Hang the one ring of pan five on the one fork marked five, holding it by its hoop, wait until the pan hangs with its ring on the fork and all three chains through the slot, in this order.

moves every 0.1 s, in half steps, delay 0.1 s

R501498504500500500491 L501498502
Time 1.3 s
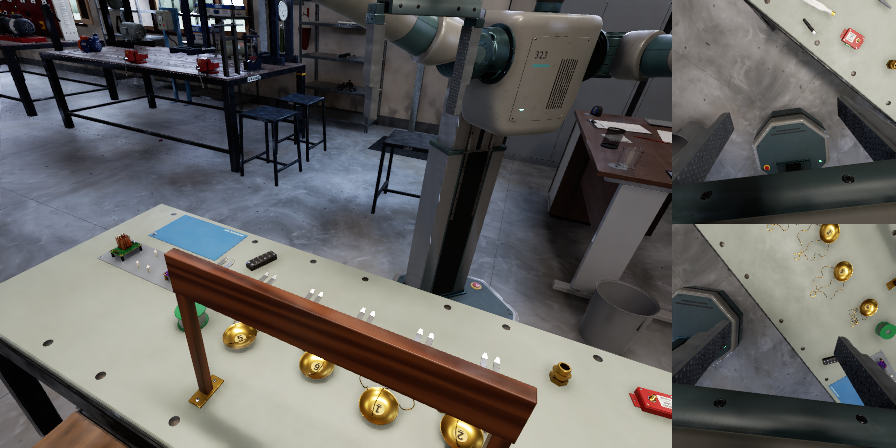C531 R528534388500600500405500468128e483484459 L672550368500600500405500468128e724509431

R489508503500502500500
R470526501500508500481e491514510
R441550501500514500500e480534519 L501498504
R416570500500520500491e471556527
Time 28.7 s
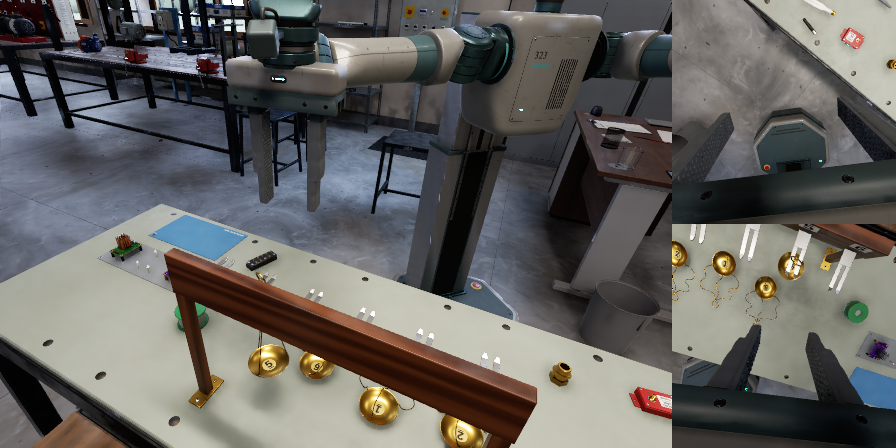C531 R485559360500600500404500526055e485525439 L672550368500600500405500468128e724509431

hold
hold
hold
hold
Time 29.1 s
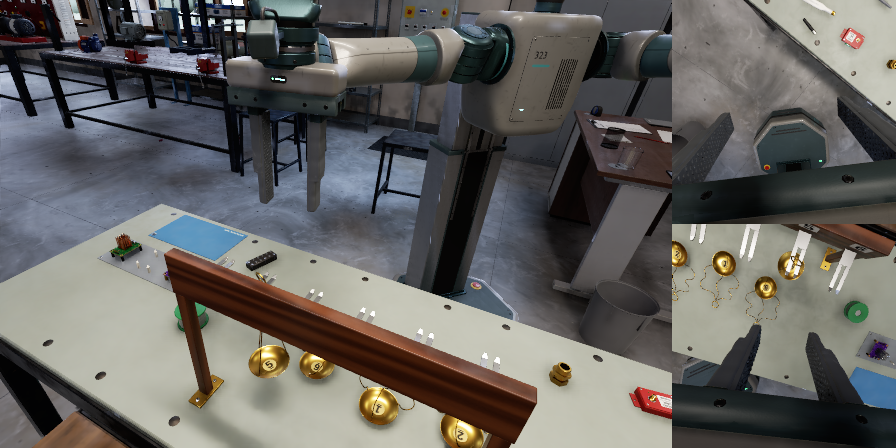C531 R485559360500600500404500526055e485525439 L672550368500600500405500468128e724509431

hold
hold
hold
hold
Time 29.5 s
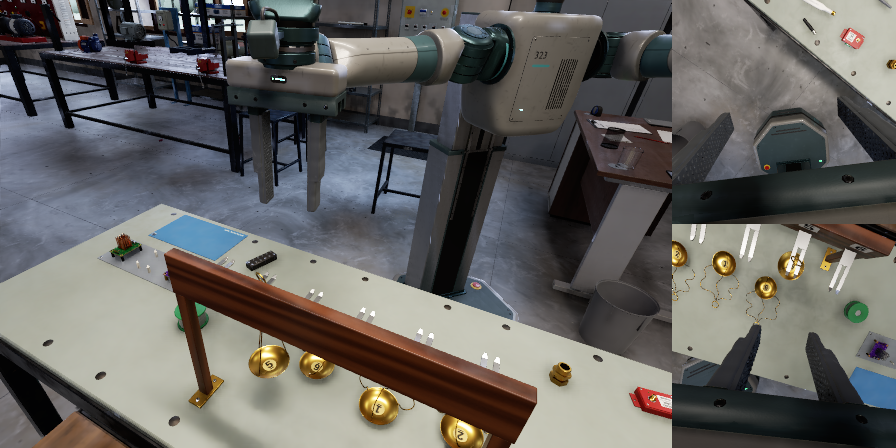C531 R485559360500600500404500526055e485525439 L672550368500600500405500468128e724510431

hold
hold
hold
hold
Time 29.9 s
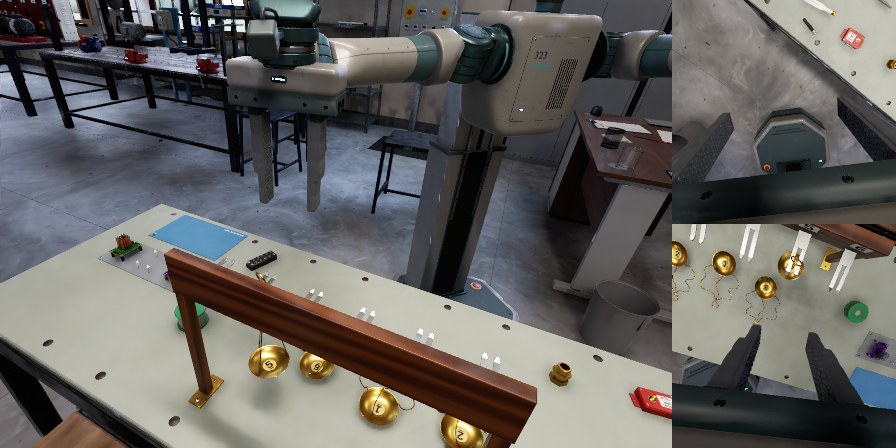C531 R485559360500600500404500526055e485525439 L672550368500600500405500468128e724510431

hold
hold
hold
hold
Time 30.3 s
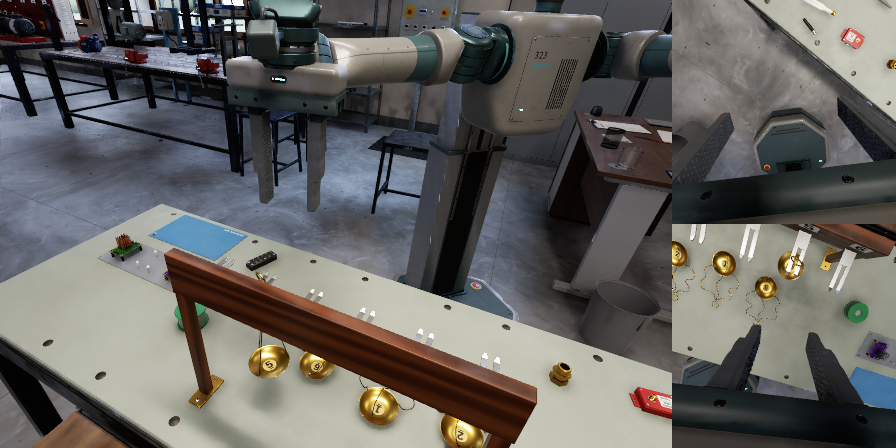C531 R485559360500600500404500526055e485525439 L672550368500600500405500468128e724510431

hold
hold
hold
hold
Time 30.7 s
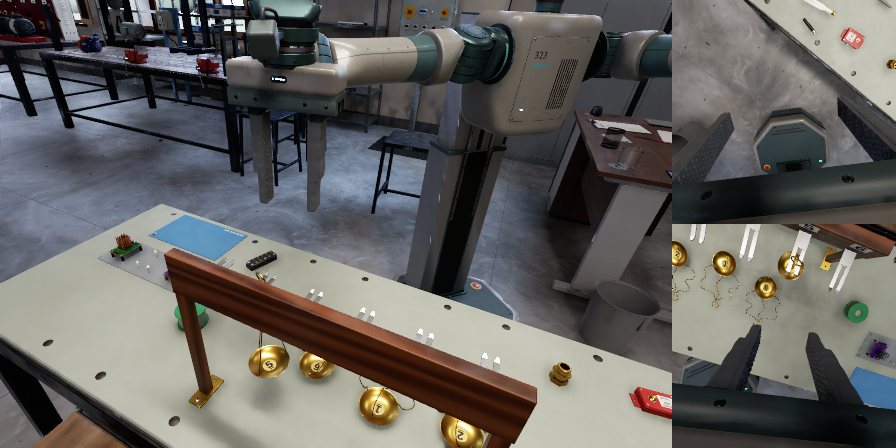C531 R485559360500600500404500526055e485525439 L672550368500600500405500468128e724510431

hold
hold
hold
hold
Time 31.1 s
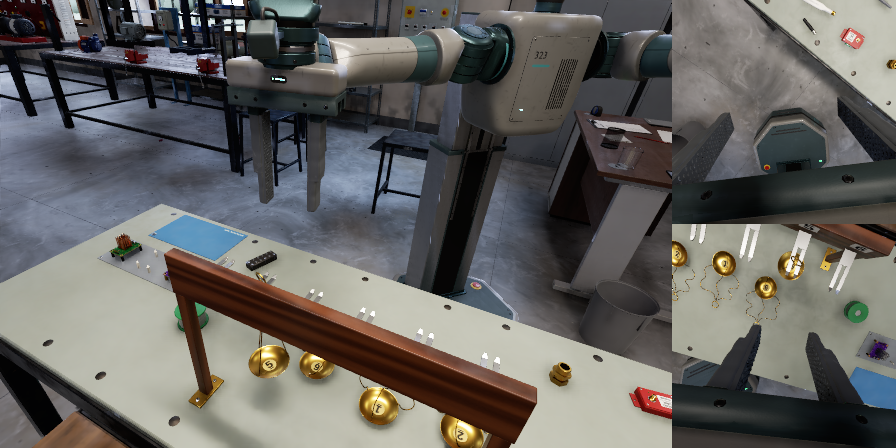C531 R485559360500600500404500526055e485525439 L672550368500600500405500468128e724510431

hold
hold
hold
hold
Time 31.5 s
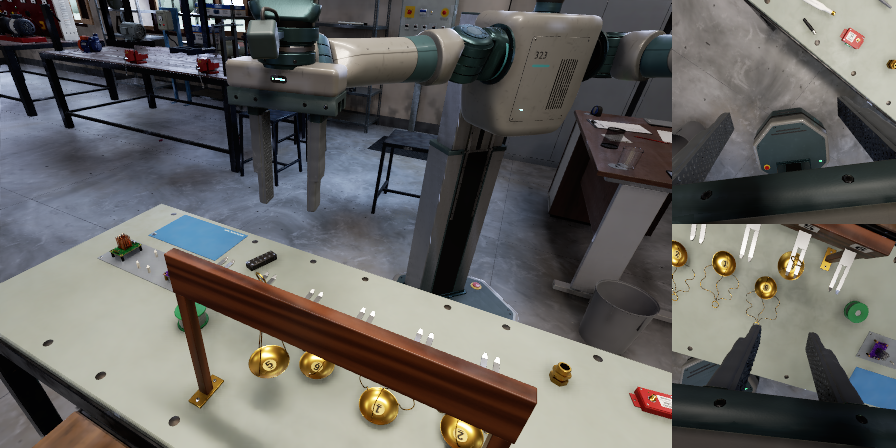C531 R485559360500600500404500526055e485525439 L672550368500600500405500468128e724510431

hold
hold
hold
hold
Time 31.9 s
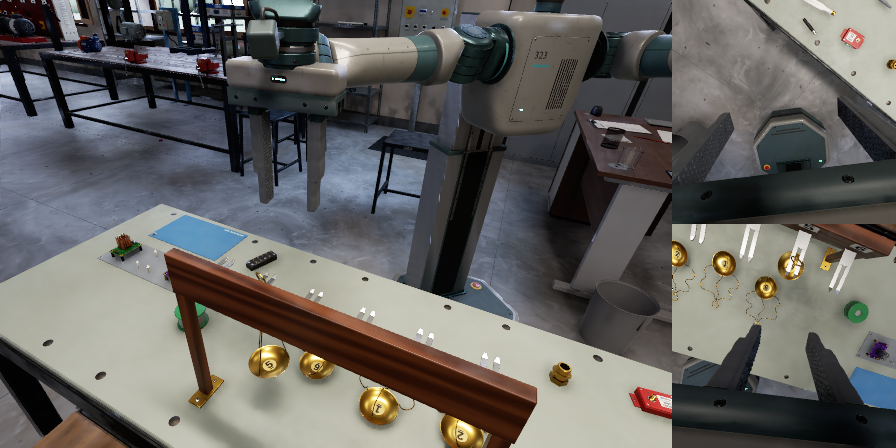C531 R485559360500600500404500526055e485525439 L672550368500600500405500468128e724510431

hold
hold
hold
hold
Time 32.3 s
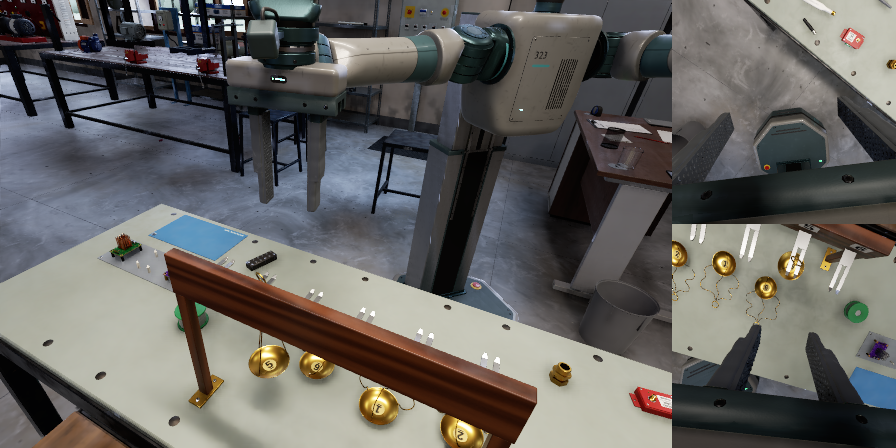C531 R485559360500600500404500526055e485525439 L672550368500600500405500468128e724510431

hold
hold
hold
hold
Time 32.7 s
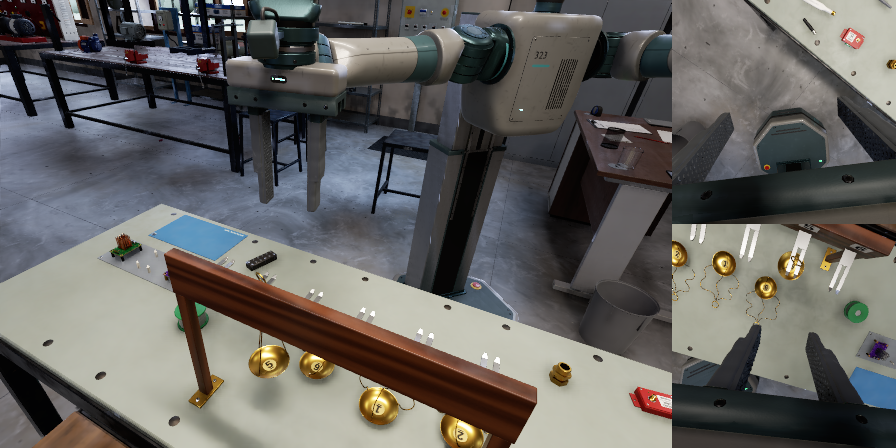C531 R485559360500600500404500526055e485525439 L672550368500600500405500468128e724510431

hold
hold
hold
hold
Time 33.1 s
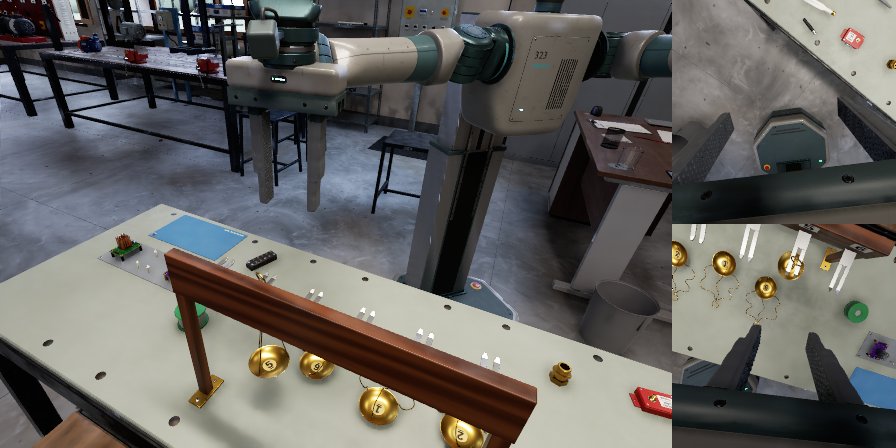C531 R485559360500600500404500526055e485525439 L672550368500600500405500468128e724510431

done
